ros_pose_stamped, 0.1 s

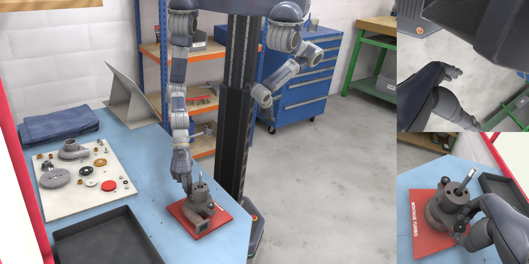R 484 25 102, -5 14 -99, 92 38 1, 22, tips 13 28 124, 24 64 125, 6 65 124, -9 41 57, -22 41 52. L -148 185 189, -91 39 -14, -2 29 96, 96, tips 15 12 123, 21 -106 124, 4 -106 125, -13 -107 122, -28 -104 102. Base. Camera 1327 423 869, -79 -35 -50, -42 91 3
right_pose: {position: {x: 0.4842, y: 0.0253, z: 0.1019}, orientation: {x: -0.553, y: -0.830, z: -0.042, w: 0.059}}
right_gripper: {position: 0.0217}
right_thumb: {thumb_x: 0.0134, thumb_y: 0.0278, thumb_z: 0.1237}
right_index: {index_x: 0.0236, index_y: 0.0644, index_z: 0.1246}
right_middle: {middle_x: 0.0063, middle_y: 0.0646, middle_z: 0.1239}
right_ring: {ring_x: -0.0093, ring_y: 0.0408, ring_z: 0.0573}
right_little: {little_x: -0.0221, little_y: 0.0406, little_z: 0.0520}
left_pose: {position: {x: -0.1478, y: 0.1854, z: 0.1893}, orientation: {x: 0.331, y: -0.678, z: -0.497, w: 0.429}}
left_gripper: {position: 0.0960}
left_thumb: {thumb_x: 0.0151, thumb_y: 0.0120, thumb_z: 0.1231}
left_index: {index_x: 0.0211, index_y: -0.1057, index_z: 0.1242}
left_middle: {middle_x: 0.0040, middle_y: -0.1062, middle_z: 0.1253}
left_ring: {ring_x: -0.0125, ring_y: -0.1069, ring_z: 0.1215}
left_little: {little_x: -0.0281, little_y: -0.1044, little_z: 0.1022}
base: {forward: 0.0000, left: 0.0000, turn_left: 0.000}

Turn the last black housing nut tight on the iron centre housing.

right_pose: {position: {x: 0.4845, y: 0.0249, z: 0.1016}, orientation: {x: -0.560, y: -0.825, z: -0.041, w: 0.063}}
right_gripper: {position: 0.0119}
right_thumb: {thumb_x: 0.0164, thumb_y: 0.0408, thumb_z: 0.1207}
right_index: {index_x: 0.0226, index_y: 0.0604, index_z: 0.1235}
right_middle: {middle_x: 0.0063, middle_y: 0.0606, middle_z: 0.1229}
right_ring: {ring_x: -0.0103, ring_y: 0.0408, ring_z: 0.0653}
right_little: {little_x: -0.0211, little_y: 0.0396, little_z: 0.0590}
left_pose: {position: {x: -0.1477, y: 0.1851, z: 0.1894}, orientation: {x: 0.331, y: -0.678, z: -0.497, w: 0.429}}
base: {forward: 0.0001, left: 0.0001, turn_left: 0.000}
